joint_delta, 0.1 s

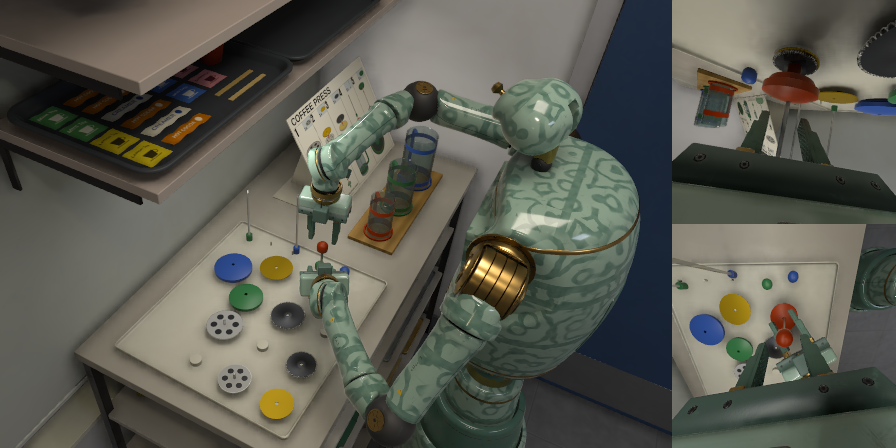R joints 104 -4 -103 74 131 -96 4, 449 78 211, 0 -1 -100, -98 -20 0, 45. L joints 17 36 -36 113 69 -46 -12, 451 77 92, 47 -74 -48, 84 53 1, 40. Torso joints 392. Base. Camera 4 1010 1165, 30 -68 -66, -89 -46 6

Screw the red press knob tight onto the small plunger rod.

R500498500496502498498500 L497499499494505512486467 B500500500
